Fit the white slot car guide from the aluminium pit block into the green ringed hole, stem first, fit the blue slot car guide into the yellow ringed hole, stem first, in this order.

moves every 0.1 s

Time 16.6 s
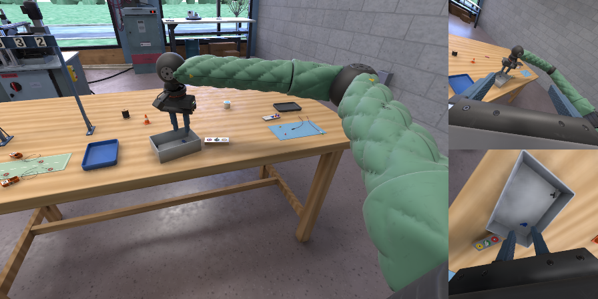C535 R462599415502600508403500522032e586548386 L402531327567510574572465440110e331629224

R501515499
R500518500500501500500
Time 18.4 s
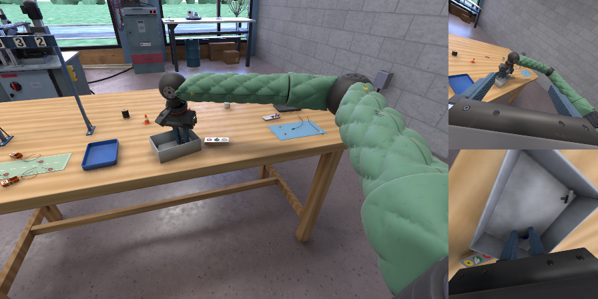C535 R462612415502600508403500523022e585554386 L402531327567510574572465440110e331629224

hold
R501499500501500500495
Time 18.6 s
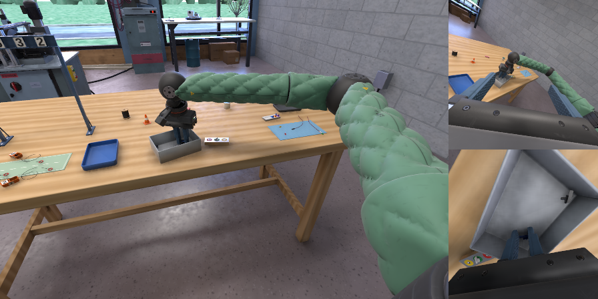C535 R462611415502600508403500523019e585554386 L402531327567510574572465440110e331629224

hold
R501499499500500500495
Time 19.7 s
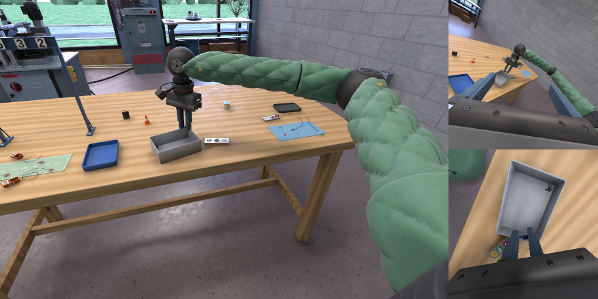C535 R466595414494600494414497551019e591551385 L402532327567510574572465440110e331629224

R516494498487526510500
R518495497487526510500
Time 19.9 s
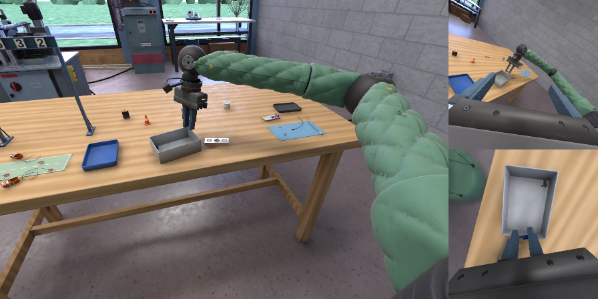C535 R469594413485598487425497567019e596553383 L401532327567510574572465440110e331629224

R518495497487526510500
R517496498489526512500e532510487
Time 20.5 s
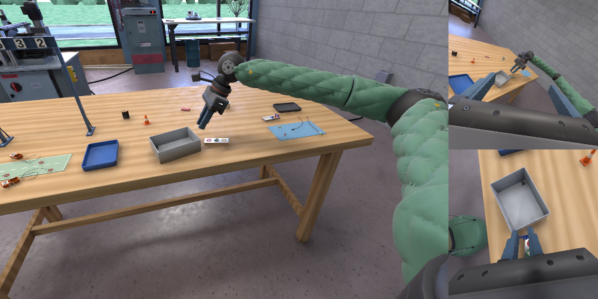C535 R479593413449585489475497597019e621559372 L401532327567510574572465440110e331629224

R516500501496525515500
R517501503498526516500
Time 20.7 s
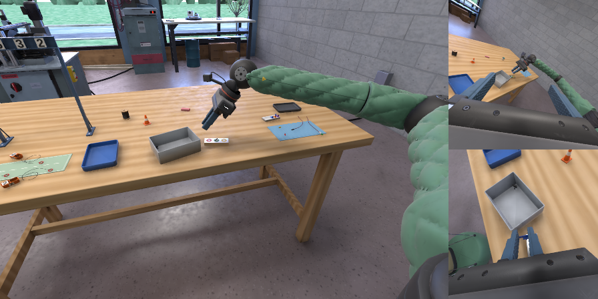C535 R483593414439579498494498600019e630561366 L401532327567510574572465440110e331629224

R517502503500526516500
R517504504502526515500
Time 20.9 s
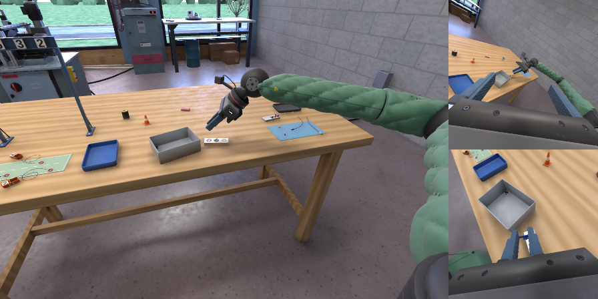C535 R486594415432573507508498600019e638563360 L401532327567510574572465440110e331629224

R518506504504526515500
R517506504505524514500
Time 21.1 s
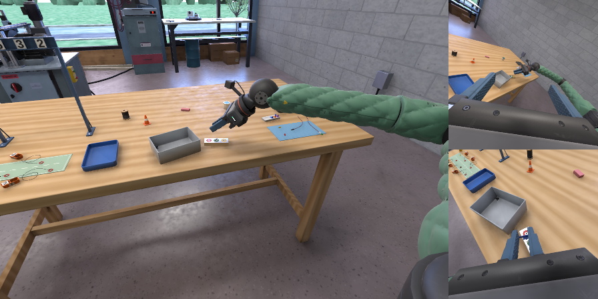C535 R490596416427563526532498595019e645564354 L401532327567510574572465440110e331629224

R516505504506522513500
R513505503505521512500
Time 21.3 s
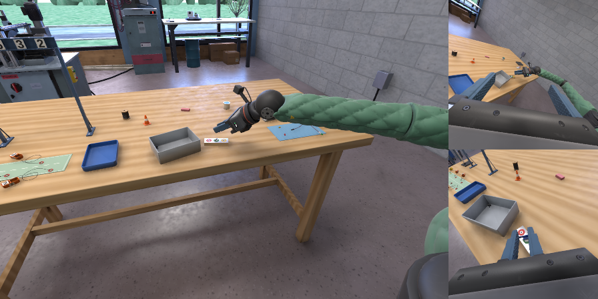C535 R494597417427555540546497589019e650565349 L401532327567510574572465440110e331629224

R512505503504520512500
R510508502504517510500
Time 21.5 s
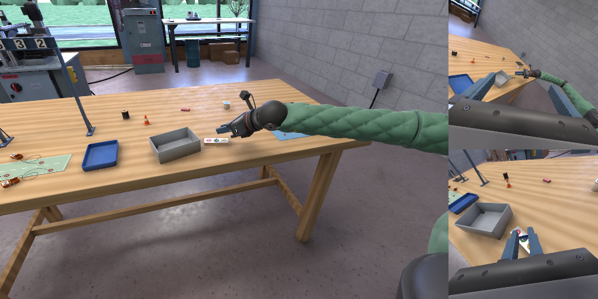C535 R496599418429548551558500581019e653566346 L401532327567510574572465440110e331629224

R508513502504512506500e501508498
R505513501503508504500
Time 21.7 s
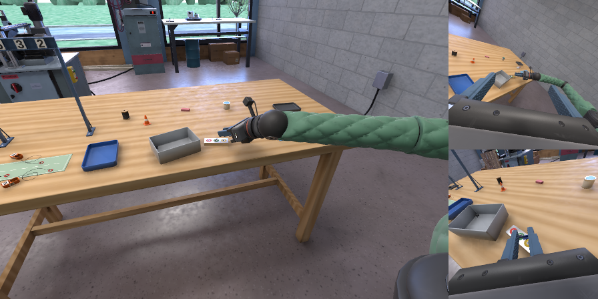C535 R498602419431544558565500576019e654568344 L401532327567510574572465440110e331629225

R502508500502505503500
R500503499
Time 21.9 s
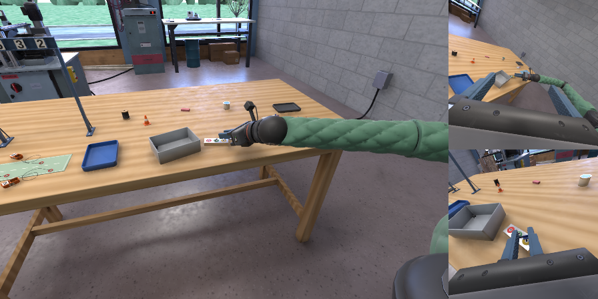C535 R498604419432542560567501574019e654569344 L401532327567510574572465440110e331629224

R500500499501501500500
hold
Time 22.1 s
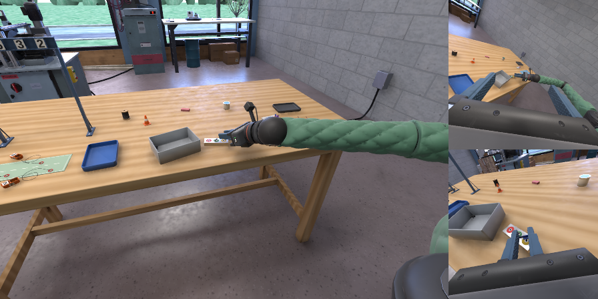C535 R498604419432541561567500574019e654569344 L401532327567510574572465440110e331629224

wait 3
R499498499
hold
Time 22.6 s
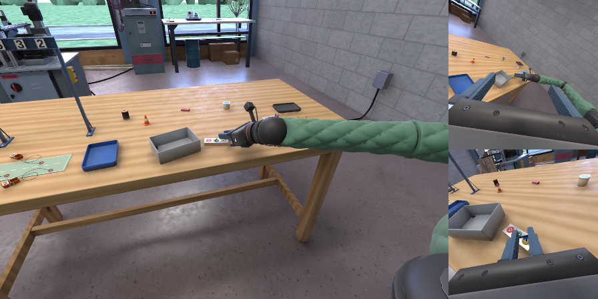C535 R498604419432541561567500574019e654569344 L401532327567510574572465440110e331629224

hold
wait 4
R499500499
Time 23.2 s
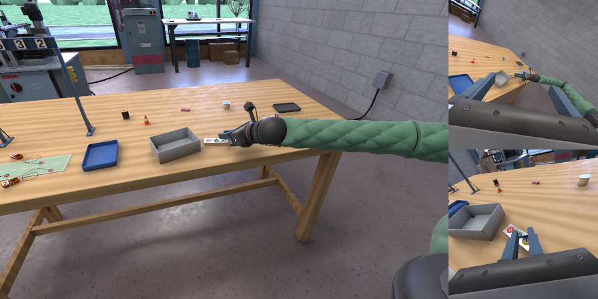C535 R498604419432541561567500574019e654569344 L401532327567510574572465440110e331629224

R498502499
R498503499
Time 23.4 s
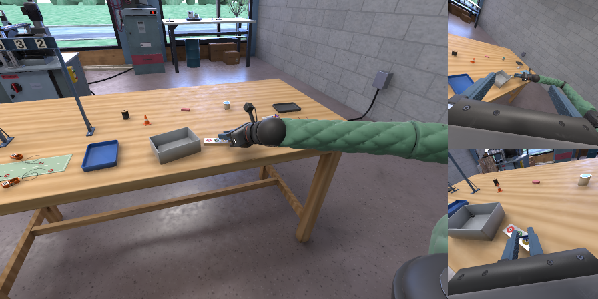C535 R497605419432541561567500574019e654570344 L401532327567510574572465440110e331629224

R499502499
R500501498
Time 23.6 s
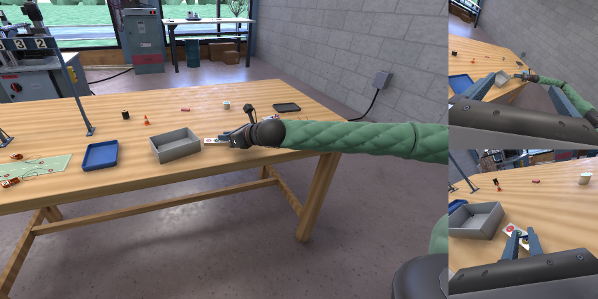C535 R497606419432541561567500574019e653570345 L401532327567510574572465440110e331629224

R500500498
R500501499
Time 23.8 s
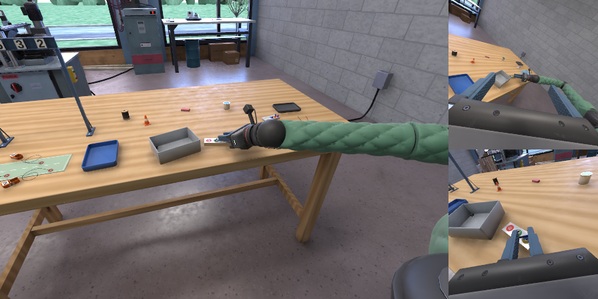C535 R497606419432541561567500574019e653570345 L401532327567510574572465440110e331629224

R499502499
R499503499
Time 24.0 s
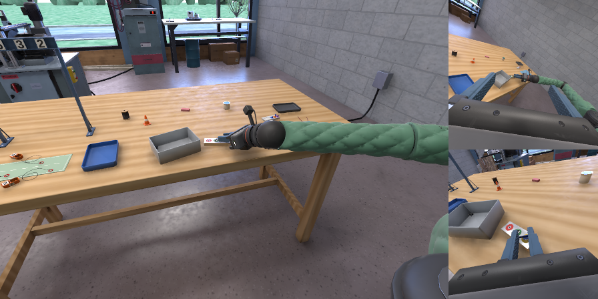C535 R497607419432541561567500574019e653570345 L401532327567510574572465440110e331629224

R500502499
hold
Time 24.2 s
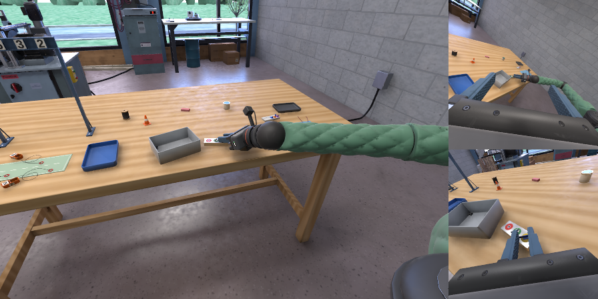C535 R497608419432541561567500574019e653571345 L401532327567510574572465440110e331629224

hold
R500499499500500500510
R500499499500500500508
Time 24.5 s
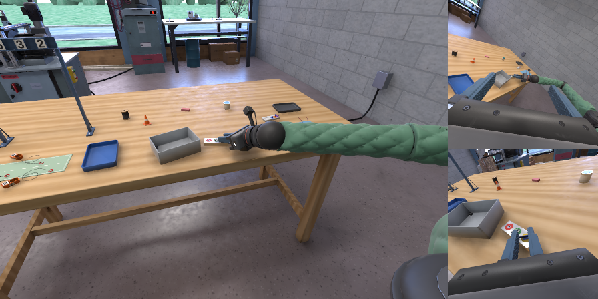C535 R497608419432541561567500574019e653571345 L401532327567510574572465440110e331629224

hold
hold
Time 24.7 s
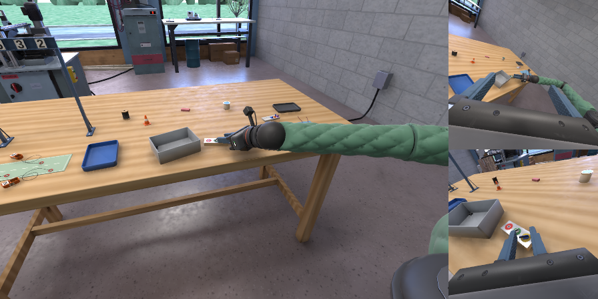C535 R497608419432541561567500574027e653571345 L401532327567510574572465440110e331629224

hold
hold
R500490498
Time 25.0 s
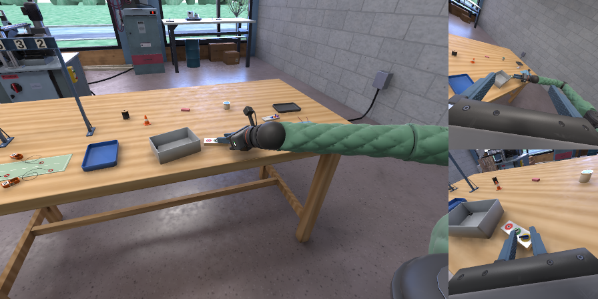C535 R497608419432541561567500574027e653571344 L401532327567510574572465440110e331629224

R501481497499500499500
R507477492495500494500
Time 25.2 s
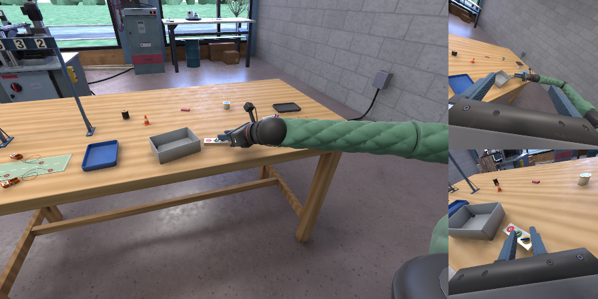C535 R498604418433543560567500574027e654570344 L401532327567510574572465440110e331629224

R514478486491500489523
R518480481488500487500
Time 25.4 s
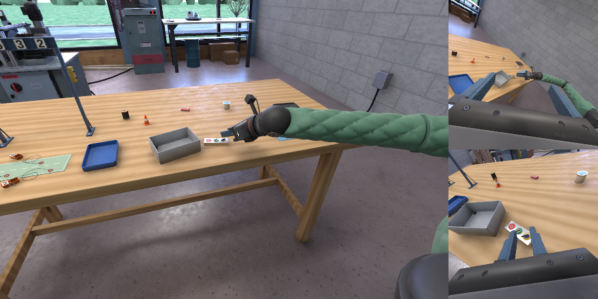C535 R502600415437553557567500574027e655566343 L401532327567510574572465440110e331629224

R519483481488500487500
R516486484490499488500
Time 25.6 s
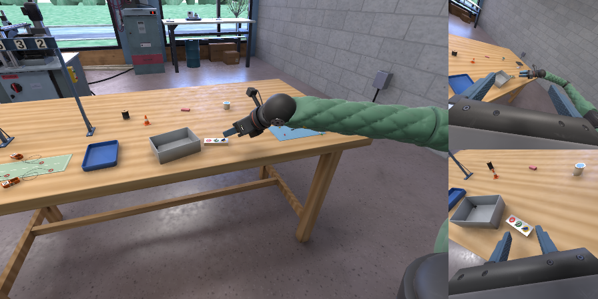C535 R506596411443563552567500574050e656563342 L401532327567510574572465440110e331629225

R511490488492499491500
R507493492495500494500
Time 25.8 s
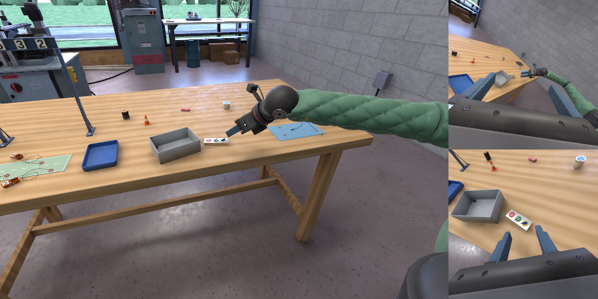C535 R508595409446569548567500574050e657562341 L401532327567510574572465440110e331629225

R504494495497500497500
hold
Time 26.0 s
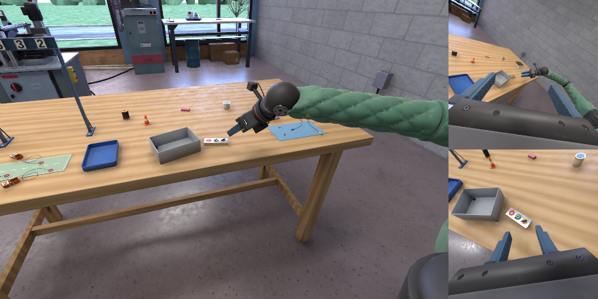C535 R509594409447571547567500574050e657562341 L401532327567510574572465440110e331629224

R500498498
hold
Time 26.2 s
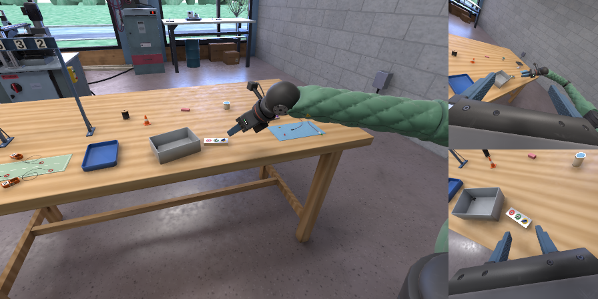C535 R509594409447571547567500574050e657562341 L401532327567510574572465440110e331629224

hold
hold
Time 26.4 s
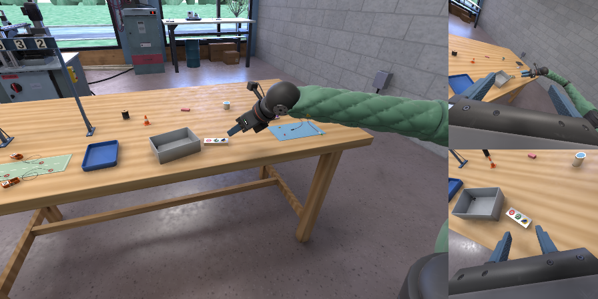C535 R509594409447571547567500574050e657562341 L401532327567510574572465440110e331629224

hold
hold
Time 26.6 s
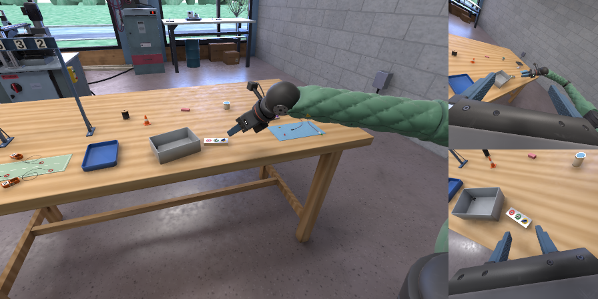C535 R509594409447571547567500574050e657562341 L401532327567510574572465440110e331629224

hold
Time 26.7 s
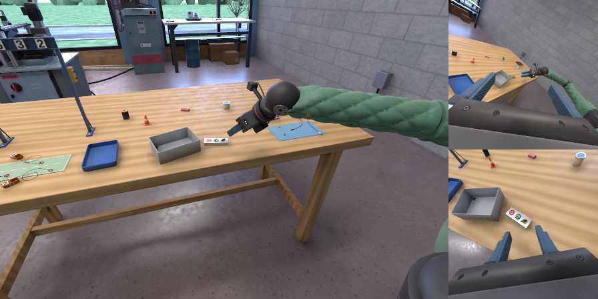C535 R509594409447571547567500574050e657562341 L401532327567510574572465440110e331629224

hold
hold
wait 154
done
